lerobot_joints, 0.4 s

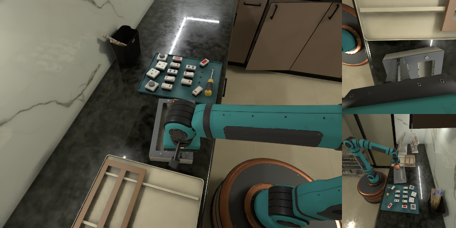R joints 13 -12 120 0 71 76, 510 -105 62, 0 0 -100, 100 1 0, 8. Base. Camera 513 157 692, 6 -57 -82, -100 -6 -3
{"j1.pos": 13.3, "j2.pos": -11.7, "j3.pos": 120.0, "j4.pos": 0.1, "j5.pos": 71.4, "j6.pos": 76.3, "grip.pos": 7, "forward.pos": 0.0, "left.pos": 0.0, "turn_left.pos": 0.0}

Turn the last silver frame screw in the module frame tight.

{"j1.pos": 13.2, "j2.pos": -11.5, "j3.pos": 119.8, "j4.pos": 0.1, "j5.pos": 71.8, "j6.pos": 135.2, "grip.pos": 0, "forward.pos": -0.1, "left.pos": -0.1, "turn_left.pos": 0.0}
